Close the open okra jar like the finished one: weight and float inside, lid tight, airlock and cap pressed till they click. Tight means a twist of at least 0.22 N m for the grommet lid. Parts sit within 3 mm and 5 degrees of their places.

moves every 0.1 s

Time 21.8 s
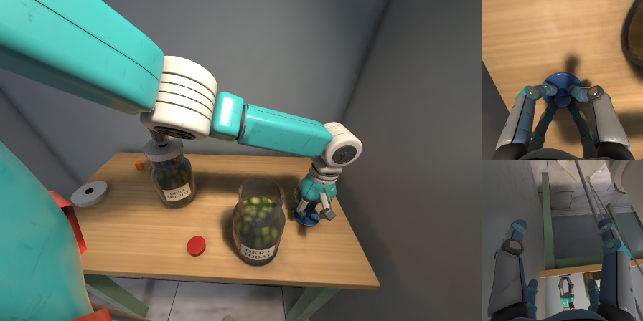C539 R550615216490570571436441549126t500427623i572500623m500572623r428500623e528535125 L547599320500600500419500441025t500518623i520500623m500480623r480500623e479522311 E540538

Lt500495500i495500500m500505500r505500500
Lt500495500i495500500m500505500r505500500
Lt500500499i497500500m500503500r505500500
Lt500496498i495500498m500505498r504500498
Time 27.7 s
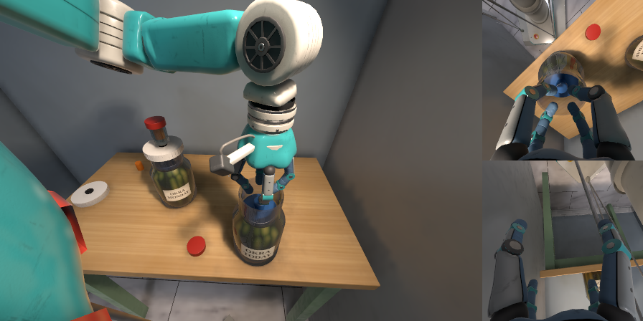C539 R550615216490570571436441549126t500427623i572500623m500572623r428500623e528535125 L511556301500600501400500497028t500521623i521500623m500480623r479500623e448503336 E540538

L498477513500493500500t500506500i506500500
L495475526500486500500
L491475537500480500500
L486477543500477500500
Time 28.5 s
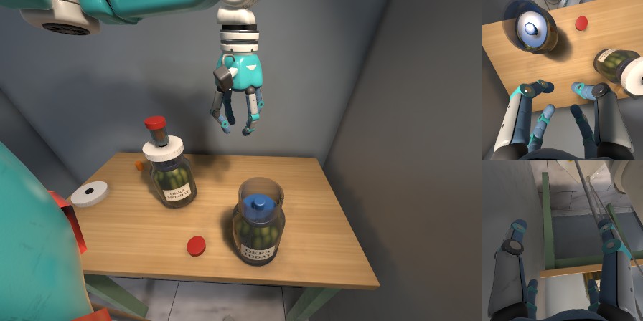C539 R550615216490570571436441549126t500427623i572500623m500572623r428500623e528535125 L499539332499600500418500443040t500527623i526500623m500473623r473500623e427489340 E540538

L466498539501476499500
L463503536500476500500
L460506534500477500500
L459509530500478500500
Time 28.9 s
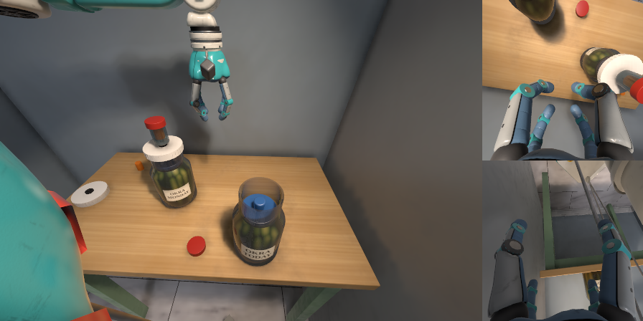C539 R550615216490570571436441549126t500427623i572500623m500572623r428500623e528535125 L483540348500600500444500417040t500527623i526500623m500473623r473500623e411484336 E540538

L458512527500478500500
L456515525500479500500
L456516522501480500500
L456518519501481500500
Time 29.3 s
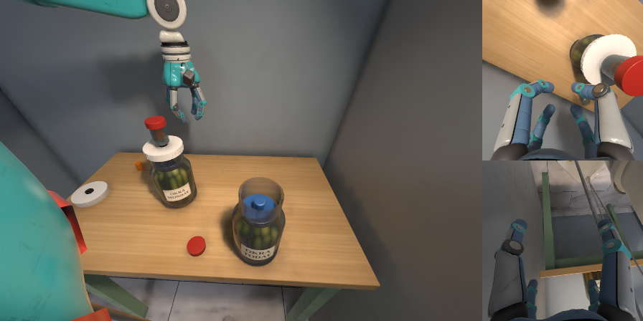C539 R550615216490570571436441549126t500427623i572500623m500572623r428500623e529535125 L464547360500600500474500404040t500527623i526500623m500473623r473500623e399479330 E540538

L456520517500482500500e481489488
L455522515500482500500
L455524513500483500500
L456525511500484500500
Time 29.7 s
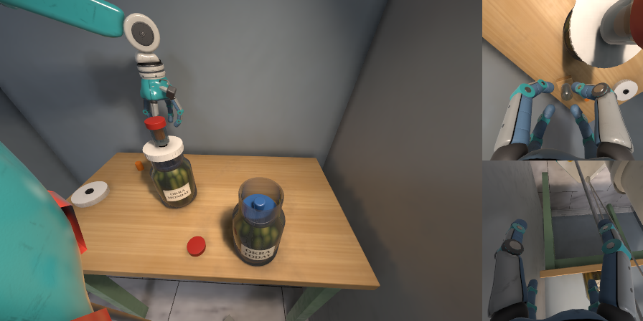C539 R550615216490569571436441549126t500427623i572500623m500572623r428500623e529535125 L444557367500600500501500400040t500527623i526500623m500473623r473500623e391476325 E540538

L456526510500485500500
L457527508500485501500
L458528506500485501500
L459530504500486500500
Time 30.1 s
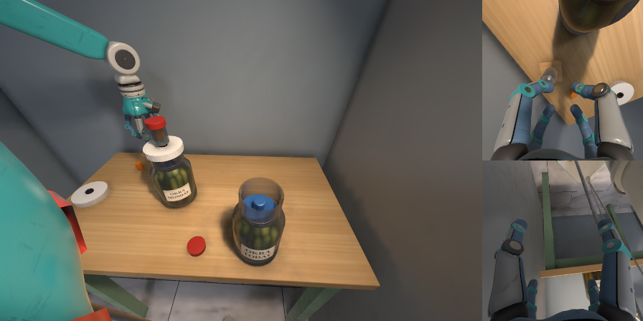C539 R550615216490570571436441549126t500427623i572500623m500572623r428500623e529535125 L425570371500600500525500403040t500527623i526500623m500473623r473500623e387478322 E540538

L460532503501487500500
L463532502501489500500
L469530501500491500500
L479525500
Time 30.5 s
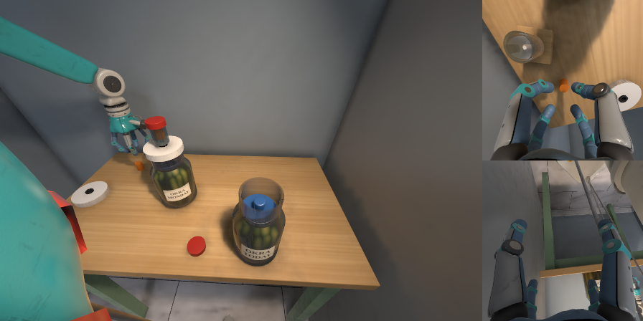C539 R550615216490570571436441549126t500427623i572500623m500572623r428500623e529535125 L409584372500600500541500409040t500527623i526500623m500473623r473500623e386486320 E540538

L488519499
L495509499
L499502500
hold
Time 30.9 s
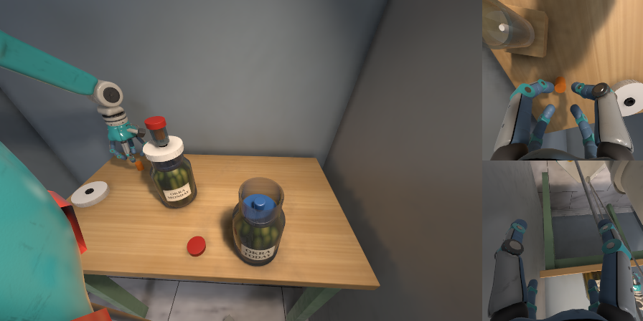C539 R550615216490569571436441549126t500427623i572500623m500572623r428500623e529535125 L405590372500600500542500409040t500527623i526500623m500473623r473500623e387490319 E540538

hold
L500504501
L501509502
L501515503
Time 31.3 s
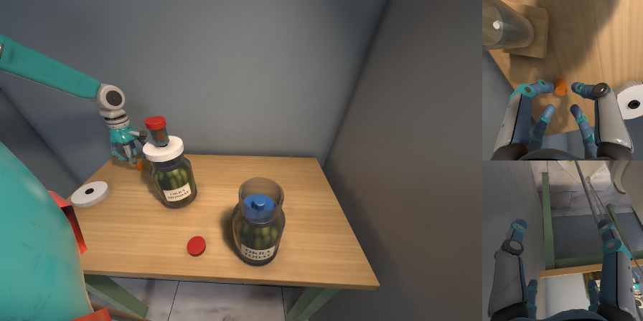C539 R550615216490569571436441549126t500427623i572500623m500572623r428500623e529535125 L406593373500600500542500409040t500527623i526500623m500473623r473500623e388493319 E540538

L500518503
L500517501
L501512500
L500505500
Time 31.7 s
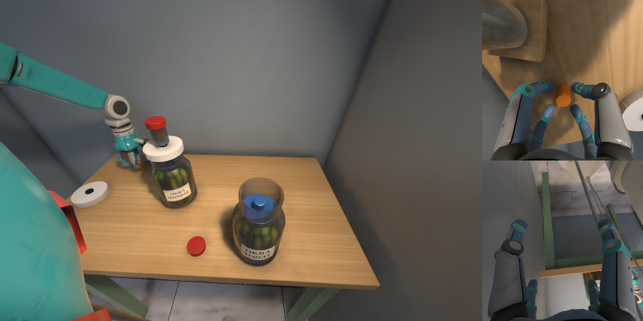C539 R550615216490570571436441549126t500427623i572500623m500572623r428500623e529535125 L406600373500600500542500409040t500527623i526500623m500473623r473500623e391500319 E540538

L500501500
L500499500
Lt500495500i496500500m500504500r504500500
Li495500500m500505500
Lt500495500i495500500r504500500
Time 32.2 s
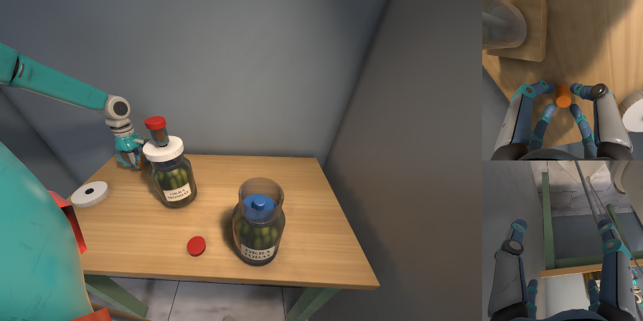C539 R550615216490570571436441549126t500427623i572500623m500572623r428500623e529535125 L406600373500600500542500409034t500523623i524500623m500476623r476500623e391500319 E540538

Lt500495500i495500500m500505500r505500500
Lt500495500i495500500m500505500r505500500
Lt500495500i495500500m500505500r505500500
Lt500495500i495500500m500505500r505500500
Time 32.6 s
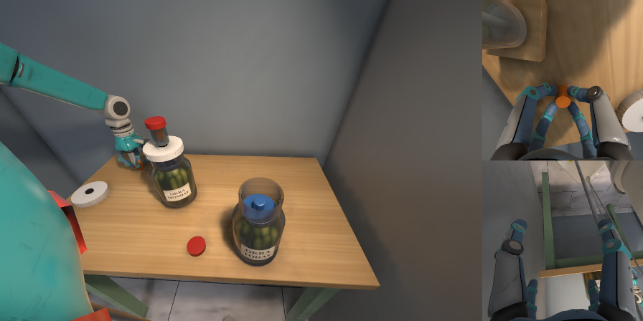C539 R550615216490570571436441549126t500427623i572500623m500572623r428500623e529535125 L406600373500600500542500409023t500518623i519500623m500481623r481500623e391500319 E540538

Lt500495500i495500500m500505500r505500500
Lt500498500i495500500m500501500r505500500
Lt500498499i497500499m500503499r502500499
Lt500494497i492500496m500509496r507500496
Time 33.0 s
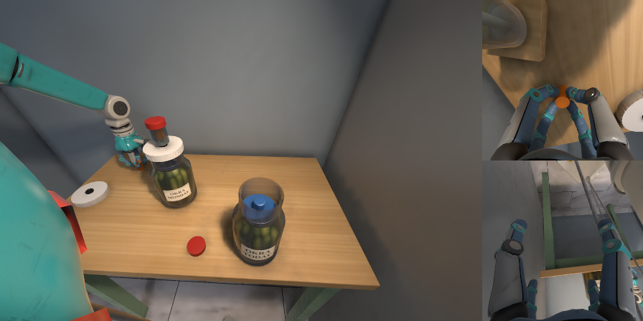C539 R550615216490569571436441549126t500427623i572500623m500572623r428500623e529535125 L406600373500600500542500409020t500516624i516500624m500482624r483500624e391500319 E540538

Lt500491495i488500493m500514493r512500493
Lt500490495i486500493m500515493r514500493
Li487500493m500514493r513500494
hold
hold
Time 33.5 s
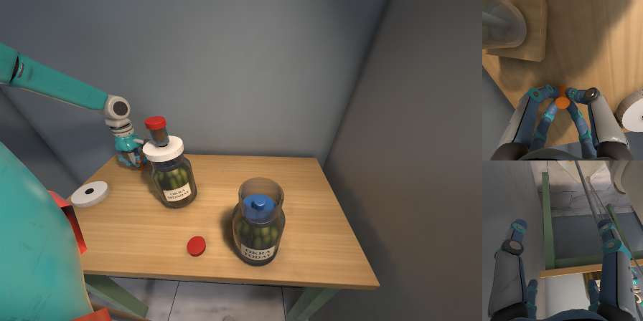C539 R550615216490570571436441549126t500427623i572500623m500572623r428500623e529535125 L406600373500600500542500409017t500514623i515500623m500484623r484500623e391500319 E540538

L500491500
L501481500
L503468500500505500500e490472503
L507460501500512500500
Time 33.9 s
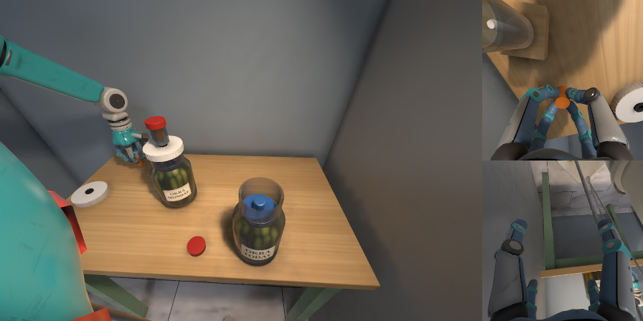C539 R550615216490569571436441549126t500427623i572500623m500572623r428500623e529535125 L406592373500600500539500408017t500514623i515500623m500484623r484500623e389493320 E540538

L514456502500520500500
L522457503499525500500
L532464505499529499500
L539473507500530499500
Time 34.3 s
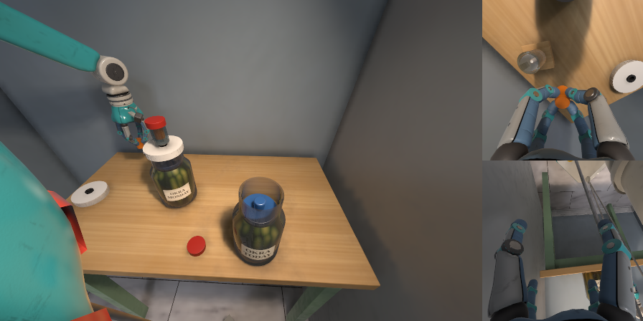C539 R550615216490569571436441549126t500427623i572500623m500572623r428500623e528535125 L416574375500600500503500400017t500514623i515500623m500484623r484500623e387481322 E540538

L539487507500527500500
L533500506500522500500
L522509503499513500500
L511511501500506500500
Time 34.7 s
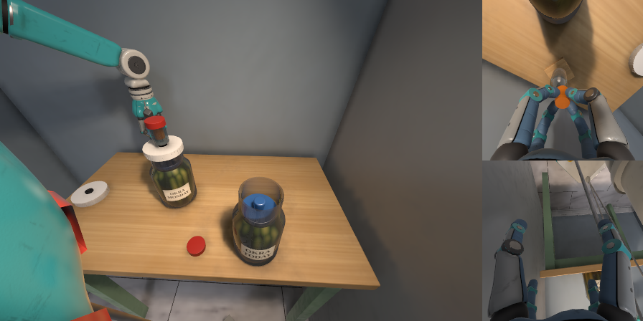C539 R550615216490570571436441549126t500427623i572500623m500572623r428500623e528535125 L430573377500600500471500404017t500514623i515500623m500484623r484500623e392485325 E540538

L504507500
L501502500
hold
hold
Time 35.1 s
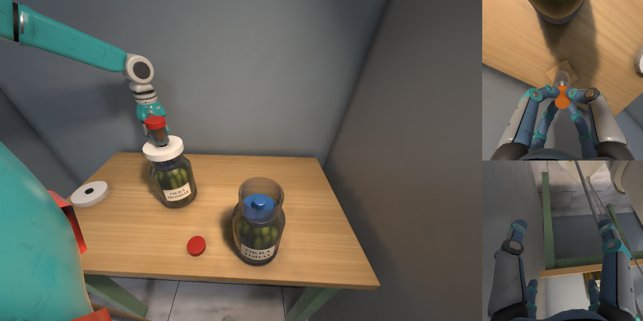C539 R550615216490570571436441549126t500427623i572500623m500572623r428500623e528535125 L431575377500600500469500405017t500514623i515500623m500484623r484500623e393487325 E540538

L500501500
L501504500
L501508500
L500509500
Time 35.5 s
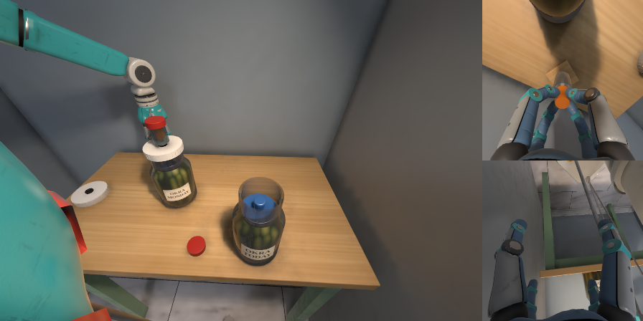C539 R550615216490570571436441549126t500427623i572500623m500572623r428500623e528535125 L431578377500600500469500405017t500514623i515500623m500484623r484500623e394489326 E540538

L500510499
L500509499
L500505500
Lt500493497i491500496m500511495r509500496
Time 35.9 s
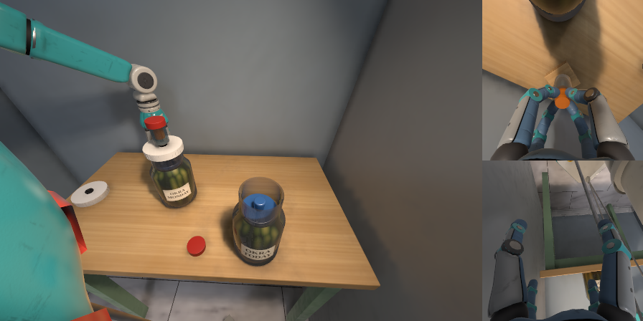C539 R550615216490570571436441549126t500427623i572500623m500572623r428500623e528535125 L431581377500600500469500405017t500514623i515500623m500484623r484500623e395491326 E540538

Lt500498499i497500499m500504499r503500499
Lt500501500i501500500m500499500r499500500
Lt500502500i502500500m500498500r498500500
Lt500503500i503500500m500497500r497500500
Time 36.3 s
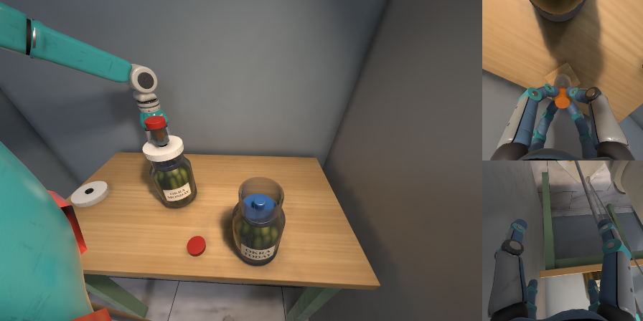C539 R550615216490570571436441549126t500427623i572500623m500572623r428500623e528535125 L432581377500600500469500405021t500517623i517500623m500482623r482500623e395491326 E540538

Lt500504500i504500500m500496500r496500500
Lt500505500i505500500m500495500r495500500
Lr497500500
Lm500499500
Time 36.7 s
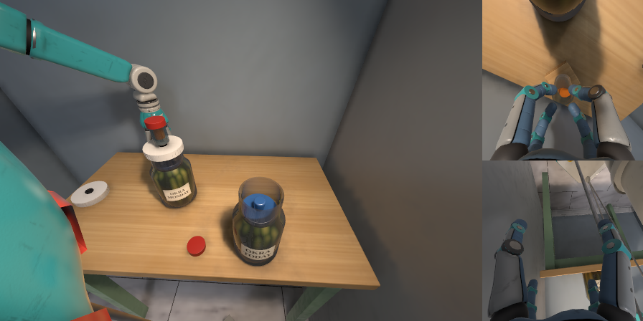C539 R550615216490570571436441549126t500427623i572500623m500572623r428500623e528535125 L431581377500600500469500405031t500522623i521500623m500477623r478500623e395491326 E540538

hold
hold
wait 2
Le498508496
Le497515493
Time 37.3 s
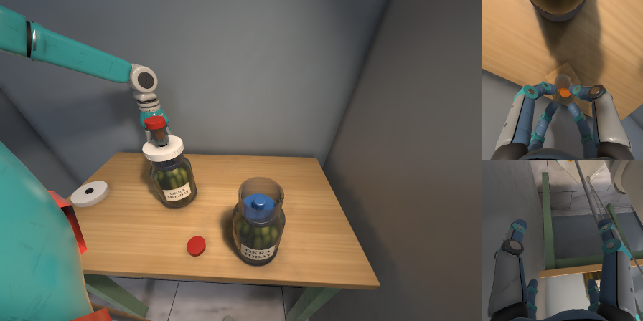C539 R550615216490569571436441549126t500427623i572500623m500572623r428500623e528535125 L431581377500600500469500405030t500522623i522500623m500478623r478500623e395493325 E540538

Le497518491
L500499499e498519491
Le499519491
Le501520491
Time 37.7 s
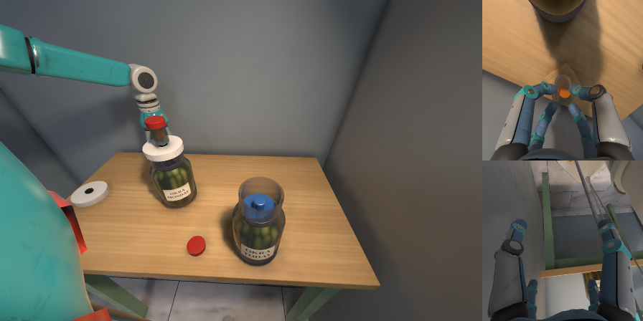C539 R550615216490570571436441549126t500427623i572500623m500572623r428500623e528535125 L431581377500600500469500405030t500522623i522500623m500478623r478500623e394501321 E540538

L500499500e502520491
Le502514494
hold
L500499500
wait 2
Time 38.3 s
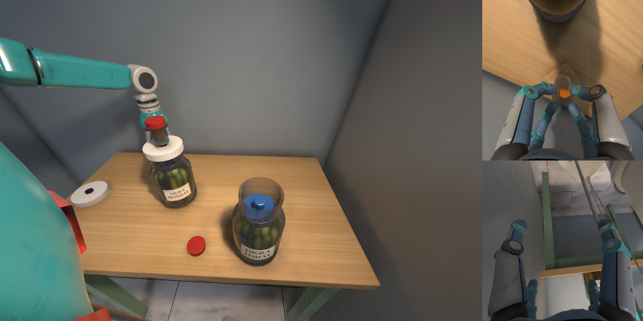C539 R550615216490569571436441549126t500427623i572500623m500572623r428500623e528535125 L431581377500600500469500405030t500522623i522500623m500478623r478500623e394506318 E540538

L498491499500499500500t500505500i505500500m500495500r495500500
L495484497500497500500t500514500i514500500m500486500r487500500
L485483491500489500500t500521500i521500500m500478500r479500500
L474485484500480500500t500526500i526500500m500474500r474500500
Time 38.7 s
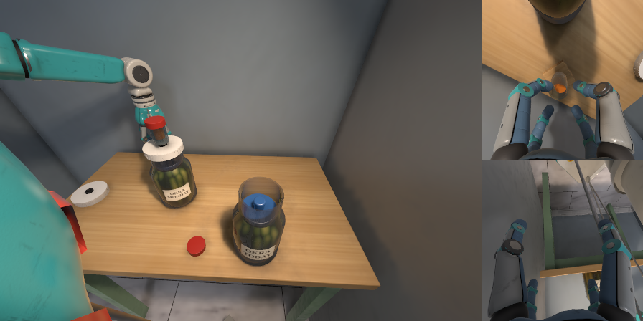C539 R550615216490570571436441549126t500427623i572500623m500572623r428500623e528535125 L428576375500600500477500403053t500534624i533500624m500467624r468500623e390503316 E540538

L464489477500472500500t500527500i528500500m500472500r472500500
L457493472500467500500t500521499i522500499m500478499r477500499
L454499469500466500500t500512499i514500499r486500499
L455504468500466500500
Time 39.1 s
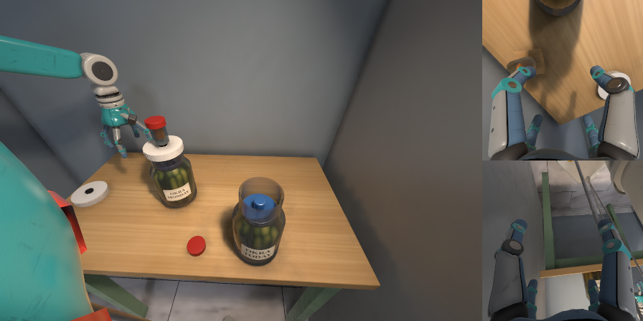C539 R550615216490569571436441549126t500427623i572500623m500572623r428500623e528535125 L410574364500600500524500403108t500561623i560500624m500440624r440500623e376495305 E540538

L457509468500465500500
L458514467500465500500
L460520467500465500500
L463524468500466500500
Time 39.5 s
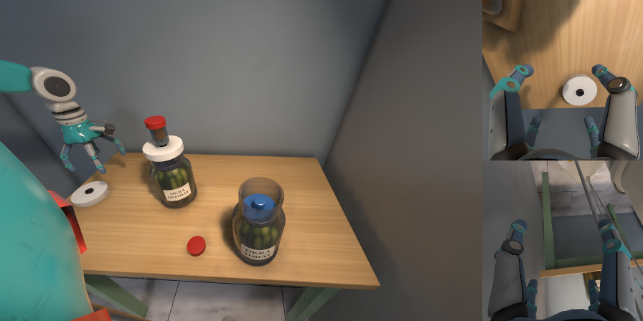C539 R550615216490569571436441549126t500427623i572500623m500572623r428500623e528535125 L392580349501600500570500429111t500563623i562500623m500438623r438500623e367494290 E540538

L471525474500470501500
L480525480500476501500
L488523487500486500500
L494518493500494500500
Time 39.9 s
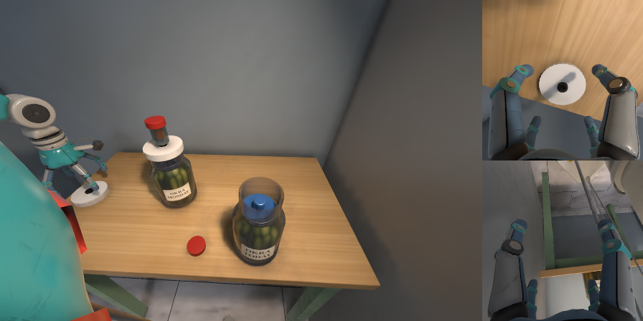C539 R550615216490569571436441549126t500427623i572500623m500572623r428500623e528535125 L382591340500600500591500458111t500563623i562500623m500438623r438500623e366500281 E540538

L498509497
hold
L500499500
hold
L500500501
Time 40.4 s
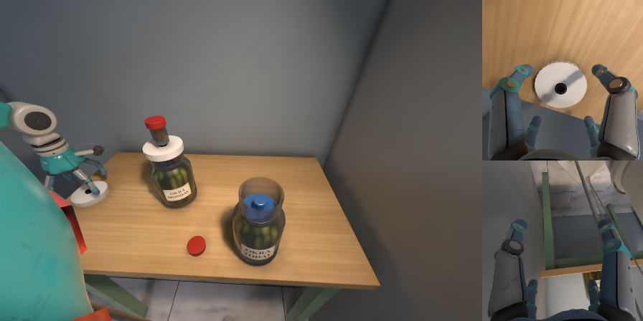C539 R550615216490569571436441549126t500427623i572500623m500572623r428500623e528535125 L381594340500600500591500459111t500563623i562500623m500438623r438500623e367501280 E540538

L500508502
L500517503
L500520503
L500519501
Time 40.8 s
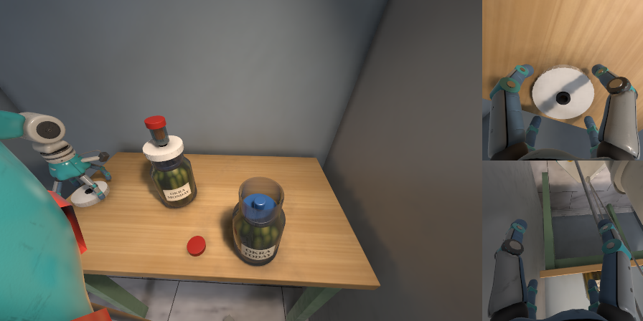C539 R550615216490570571436441549126t500427623i572500623m500572623r428500623e528535125 L381601341500600500591500460111t500563623i562500623m500438623r438500623e369506282 E540538

L500511500
hold
L500499500
Lt500494500i496500500m500505500r505500500
Lt500493500i495500500r506500500
Li495500500m500505500
